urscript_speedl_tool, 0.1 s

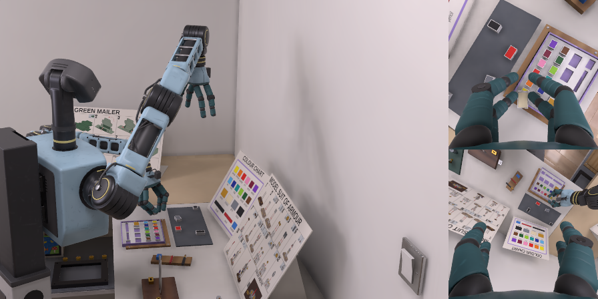R -78 467 1845, 0 100 0, -63 0 78, 112, tips 19 -66 131, 19 66 131, -19 66 131, -19 -66 131. L -214 863 1969, 34 89 -29, -75 7 -66, 14, tips 19 15 131, 19 -15 131, -19 -17 132, -19 16 131. Base. Camera 931, 1 31 95, 100 -2 0

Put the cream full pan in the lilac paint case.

speedl(in_tool([0.000, 0.000, 0.000, 0.00, 0.00, 0.00]), a=5) # right
rq_move(0) # right
set_thumb([0.000, 0.000, 0.000]) # right
set_index([0.000, 0.000, 0.000]) # right
set_middle([0.000, 0.000, 0.000]) # right
set_ring([0.000, 0.000, 0.000]) # right
speedl(in_tool([0.059, 0.170, 0.054, -0.43, 0.19, 1.00]), a=5) # left
rq_move(223) # left
set_thumb([0.000, 0.000, 0.000]) # left
set_index([0.000, 0.000, 0.000]) # left
set_middle([0.000, 0.000, 0.000]) # left
set_ring([0.000, 0.000, 0.000]) # left
set_base([0.000, 0.000, 0.00])
